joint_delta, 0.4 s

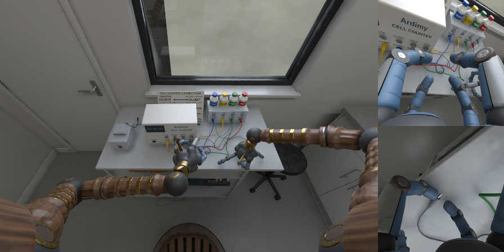R joints 55 79 -130 99 69 -53 46, 574 -340 840, -1 0 -100, 99 15 -1, 22, tips 0 -21 163, 146 0 158, 0 21 163, -146 0 158. L joints 53 44 -126 136 -24 -86 -125, 536 -20 1084, 85 -22 -48, 37 -39 84, 56, tips 0 38 178, 37 0 178, 0 -38 179, -38 0 179. Torso joints 516. Base. Head 0 50. Camera 114 -2 1755, 64 0 -77, 0 -100 0

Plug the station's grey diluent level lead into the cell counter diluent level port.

R500491497493490504502501t500500500i500500500m500500500r501500500 L500500499499499501501501t500499500i500500500m500500500r499499500 B500500500
